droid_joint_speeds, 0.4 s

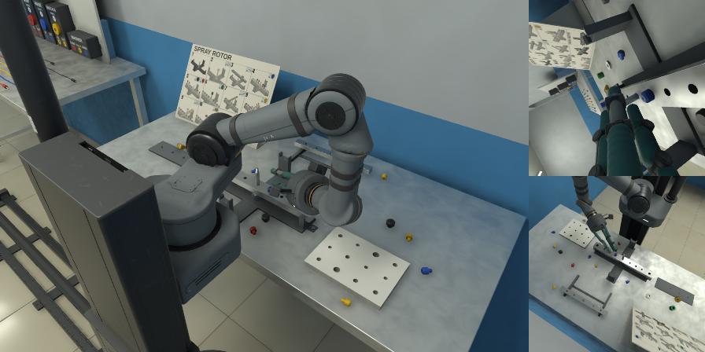R joints -17 89 54 126 18 81 -138, 407 25 117, 37 85 -36, 25 -47 -85, 24. Torso joints 792. Base. Camera -273 -501 777, 61 51 -61, 64 -77 -1

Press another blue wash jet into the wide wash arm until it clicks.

[-0.29, 0.07, -0.58, -0.04, 0.14, -0.33, -0.50, 0.71, 0.000, 0.000, 0.000, 0.000]
